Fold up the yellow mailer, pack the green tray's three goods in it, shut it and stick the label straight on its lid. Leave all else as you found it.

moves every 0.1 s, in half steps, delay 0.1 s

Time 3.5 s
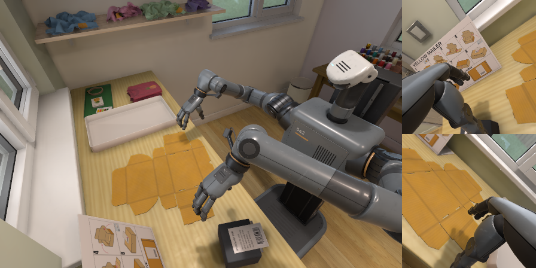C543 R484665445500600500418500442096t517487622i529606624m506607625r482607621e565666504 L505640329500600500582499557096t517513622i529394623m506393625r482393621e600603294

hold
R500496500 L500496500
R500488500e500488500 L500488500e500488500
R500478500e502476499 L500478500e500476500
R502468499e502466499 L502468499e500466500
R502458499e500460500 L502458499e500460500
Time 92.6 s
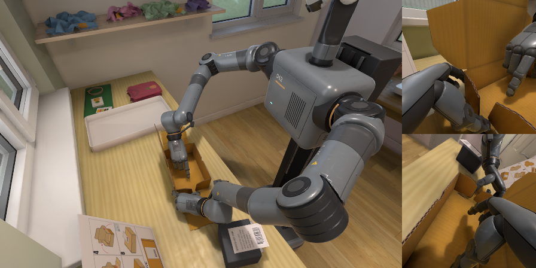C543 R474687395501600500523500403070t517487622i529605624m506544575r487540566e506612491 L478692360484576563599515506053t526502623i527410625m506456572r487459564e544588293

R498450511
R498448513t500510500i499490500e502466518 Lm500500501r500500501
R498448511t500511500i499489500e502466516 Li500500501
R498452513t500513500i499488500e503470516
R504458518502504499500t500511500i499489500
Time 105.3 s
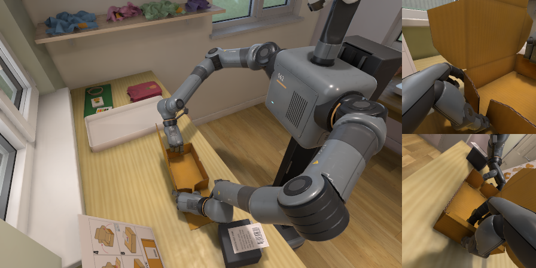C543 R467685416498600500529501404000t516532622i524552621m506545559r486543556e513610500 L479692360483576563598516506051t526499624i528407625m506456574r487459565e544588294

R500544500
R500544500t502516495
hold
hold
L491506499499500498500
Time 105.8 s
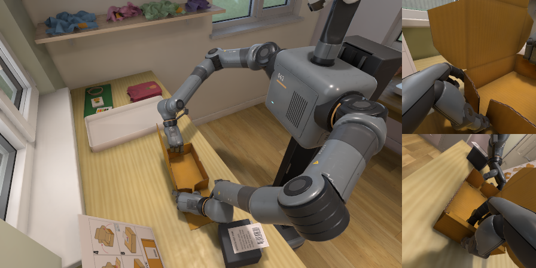C543 R467686416497600500529501404001t516531622i524551621m506545559r486543556e513610500 L479692360483576563598516507050t526498624i528407625m506456574r487459565e544588294

hold
hold
hold
L493506498499500498500
hold
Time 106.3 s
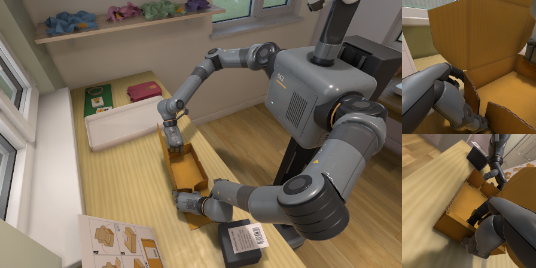C543 R467686416498600501529501404001t516531622i524551621m506545559r486543556e513610500 L479691360485576563599514507050t523498624i528408625m506456574r487459565e544588294

hold
hold
hold
L493506498499500498500
hold
hold
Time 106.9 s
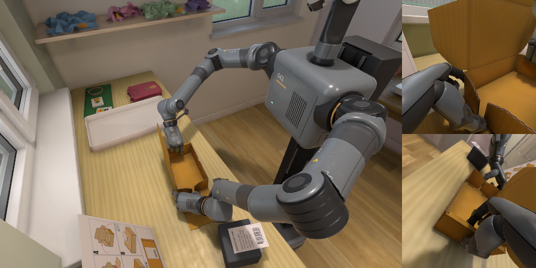C543 R467686416498600501529501404001t516531622i524551621m506545559r486543556e513610500 L479691360486576563599512508050t520498624i528408625m506456574r487459565e543587294

hold
R498536501t502511498i500497499m500500502 L496514499498502507500t497501500i500502500
R498534501t500502500i500499500m500500501 L496522499498502511500t496504500i500499500m500500501r500500501
R498530501t500499500i500501500 L498516501497502510500t495506500i500495500
R496526501t500500499i500502500 L500508500t494507500i501493500
R497520503t500500499i500503500m500500502 L501498496t493509499
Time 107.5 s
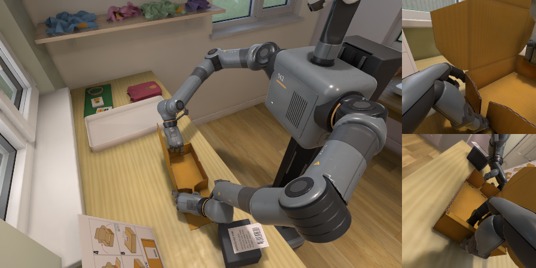C543 R467686416498600501530501404004t515527623i524551621m506545557r486543556e512610499 L479691360483576563598517507051t524499624i528406625m506456574r487460566e544588293

R496516506t500500499i500504500m500500502 L504490488t491510498
R496512508t501495500i501512502m500499509r500498504 L508482469t491508498
R498510505t501492501i501516504m500501512r500497506 L512480455t494505498
R499510504t501493501i501514503m500499515r500498507 L508488468500502500500t500501500
Rt501497501i501509502m500501519r500499506 Lt503498501
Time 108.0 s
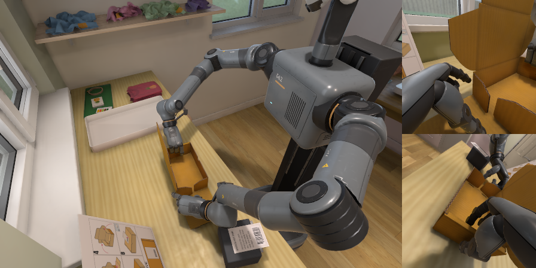C543 R467686416499600500529501404015t516522623i525563623m506544560r487541560e513610500 L481687354482576562598518507064t514509623i528401625m506456575r487459566e550585289

Ri500505501m500502518r500500504 L496502499t503497501
Rt500501500m500503515
R503524501m500503514r500500501 L496504499
Rm500504514r500500501
Rm500504515 L497504497
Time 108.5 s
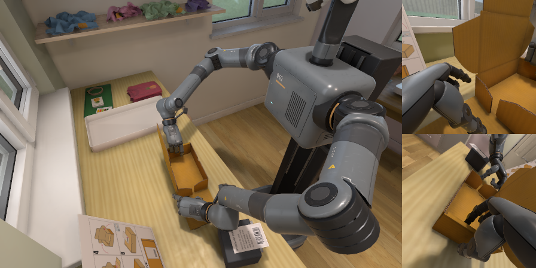C543 R466684416498600499529500404022t517519623i526572625m506543569r487540566e513610500 L481687353483576562598518506062t516507624i528401625m506456575r487459566e551584288

Rm500505516 L496504495
Rm500506517 L495504498
R504528499m500506517
R503530497m500507518 L496504499
hold
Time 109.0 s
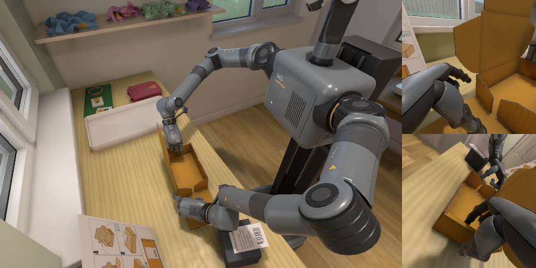C543 R466684417498600499529499404021t517519623i526572625m506541572r487540567e513609500 L481687352482576562598518506062t516507623i528401625m506456575r487459566e551585288

R503528497t500495500i500506500m500508518 L498504494499504496500t501494500i500505500
R503526497t500489500i501511500m500509517 L502506489494514489500t500489498i499510498
R504524499t500485500i501516500 L505504485490522482500t500488495i499510496
R506524498t500483500i502517500 L507504485489524481500t500488489i499511490
R506522498t500487500i501513500 L507504485491526480500t500488486i499512486
R506518498t500492500m500507513 L508504487491526480500t500490489i499511488
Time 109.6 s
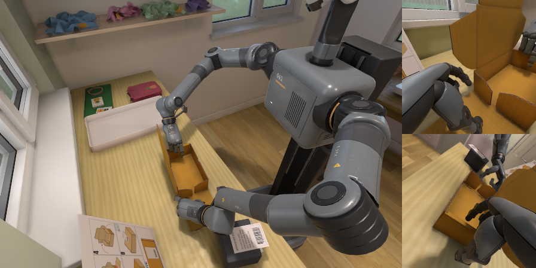C543 R466683416498600499529499404045t517505624i527589625m506543576r487540567e513609500 L484687350499581559599508492041t517492619i527414621m506456575r487459566e553582287

R506518498m500507512 L508506482490524482500t500495497i499504497
R505516496m500505510 L508506482488522485500t501497499i500502499m500500499r500500499
R504514499m500504509 L509504484488522491500t501497499i500503499m500500501r500500501
R503512501m500503508 L509498488489524504500t500499498i500501498
R503506501m500502507 L509498488490526514500t500498499i500503499m500500501r500500501
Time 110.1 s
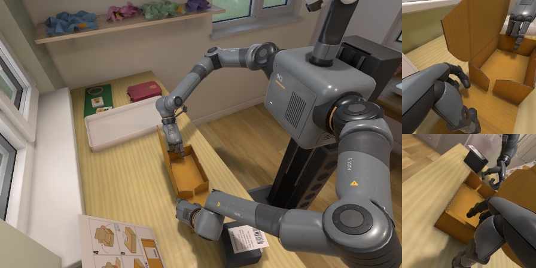C543 R466682416499600499529499404058t516497623i528596625m506546580r487540567e513609500 L487688346521584549596493472026t517483609i527424611m506456574r487459566e561590282

R502496506m500501506 L509500490492526518500t500496499i500505498m500500499r500500499
R502476506m500501502 L509500490492524518500t500499500i500502500m500500499r500500499
R501444502m500500498 L511498490489524517500t500497499i500503499
R504430488m500498492 L512498492489526517500t500501500i500498501
R511444466m500497491 L514500491492526518500m500500501r500500501
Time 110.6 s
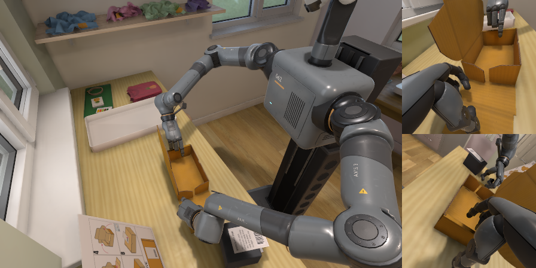C543 R466676417500600500529500404058t517497623i528596625m506547585r487540567e513606502 L490688342519592535586502449020t518479607i526429608m506456574r487459566e566593280

R519470440e480496480 L513502489492524518500
R525492415500502500500m500499496e473512465 L512502487491524516500
R524520419e473524459 L512502487489524517500
R520544442500502500500 L513500489490524519500
R512564468 L514500491490524519500
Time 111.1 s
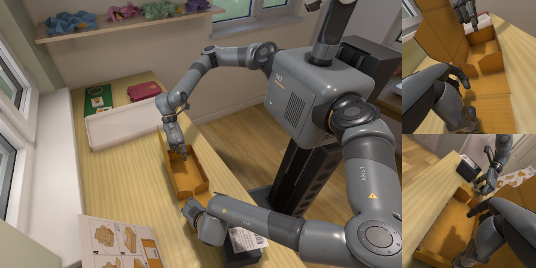C543 R471670401501600501529500404057t517497623i528596625m506544575r487540567e508606496 L493688339510597523570509430021t518480607i526428609m506456575r487460567e571594278

R507578485 L514502491491524516500
R504578494 L514502491491524516500
R501568496 L515502488489526517500
R501556497 L511500490492520513500
R502546499
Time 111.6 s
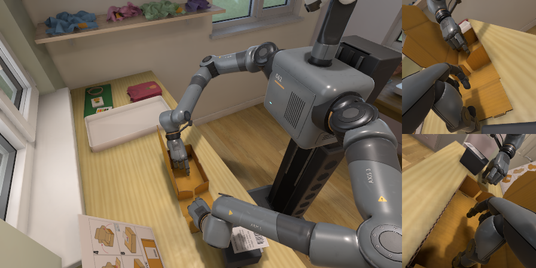C543 R473687396501600501528500404057t517497623i528596625m506544575r487540567e508616490 L496688336499599514553512416021t518480607i526428609m506456575r487459567e575595277

R501530502
R501526504 L498502501500500500500
hold
hold
Ri500500499
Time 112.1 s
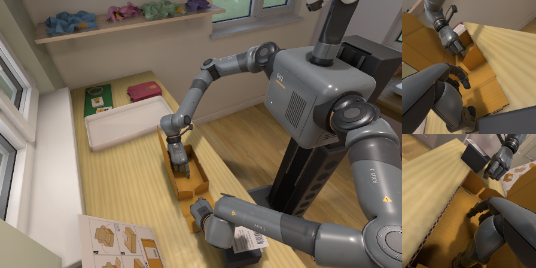C543 R473692395500600499528499404058t516496623i528596625m506544575r487540567e508618489 L497688335495599511546513412021t518480607i526428609m506456575r487459567e576595277

hold
hold
L498500501
Rt501502501
Ri500500501
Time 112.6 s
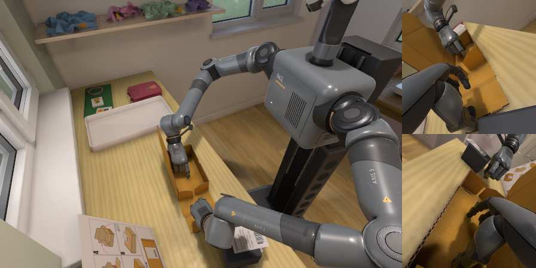C543 R473692395500600499528499404058t516495623i528596624m506544575r487540567e508618489 L498688335495599511546513412021t518480607i526428609m506456575r487459567e576595277

hold
Rt501502500
L495504498
Rt501502500 L493518487
L491534480502502499500
